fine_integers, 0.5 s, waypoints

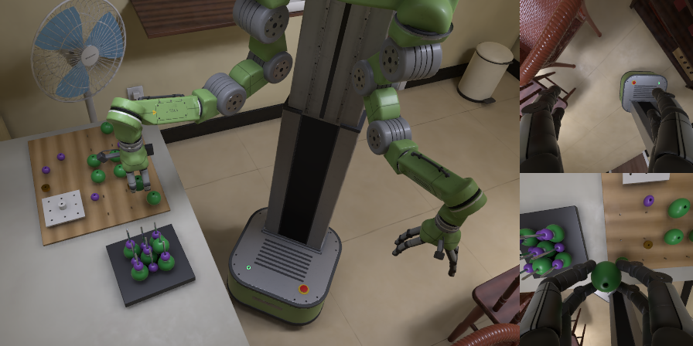R 441 -394 998, -1 0 -100, -74 -67 1, 27, tips 19 -21 146, 18 21 145, -18 21 146, -18 -21 145. L 334 411 987, 0 0 -100, 0 -100 0, 126, tips 18 74 147, 18 -74 147, -18 -74 147, -18 74 147. Base. Camera 1127 163 1993, -65 -19 -74, -37 93 8
44150,-39447,99829,28692,-12679,-88,2681,1888,-2138,14555,1842,2142,14542,-1842,2087,14553,-1842,-2126,14528,33368,41064,98735,-31396,16,30,12610,1842,7399,14658,1843,-7409,14653,-1842,-7409,14653,-1842,7406,14654,0,0,0

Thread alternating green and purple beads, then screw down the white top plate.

54299,-32796,100916,29374,-11178,-13,1216,1867,-1092,14189,1842,658,14055,-1842,610,14065,-1842,-657,14045,33379,41070,98727,-31408,15,36,12610,1842,7402,14656,1842,-7410,14652,-1842,-7410,14652,-1842,7410,14652,-8,-15,-2
